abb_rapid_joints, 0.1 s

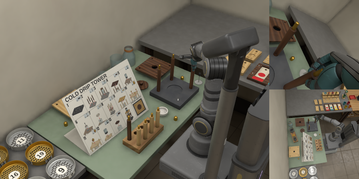R joints 1 -2 -48 116 -20 31 29, 324 -338 170, 0 1 -100, 42 -91 -1, 12, tips 11 27 104, 20 53 105, 5 51 105. Torso joints 436. Base. Camera -352 1017 1237, 48 -61 -63, -79 -62 -1
MoveAbsJ [1.1,-1.9,-48.3,116.2,-20.2,30.8,29.5], vmax, fine, tool0;
g_MoveTo 12.3;
Set_thumb [11.5,27.2,103.6];
Set_index [19.9,52.6,105.3];
Set_middle [5.0,51.4,105.0];
Set_torso [435.6];
Set_base [0.0,0.0,0.0];

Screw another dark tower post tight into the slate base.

MoveAbsJ [-0.5,5.5,-44.4,110.1,-33.9,46.3,70.1], vmax, fine, tool0;
g_MoveTo 0.0;
Set_thumb [14.7,38.0,99.6];
Set_index [18.3,45.0,102.9];
Set_middle [4.9,44.8,101.9];
Set_base [-0.1,0.1,0.0];
